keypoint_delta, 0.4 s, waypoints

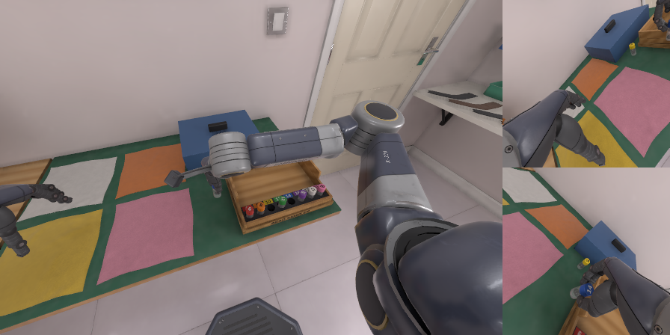R -102 421 328, 0 100 0, -46 0 89, 19, tips 15 29 124, 23 63 125, 7 63 126, -10 42 60, -22 41 54. L -441 363 184, 1 100 0, 2 0 -100, 96, tips 15 12 123, 21 -106 124, 4 -106 125, -13 -107 122, -28 -104 102. Base. Camera 556, 0 72 69, 100 0 0

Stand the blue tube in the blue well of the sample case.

R651490505491501514507500489t500505499i500498500m500497499r500499501l500500500 L501500500500499500500499500 B500500500
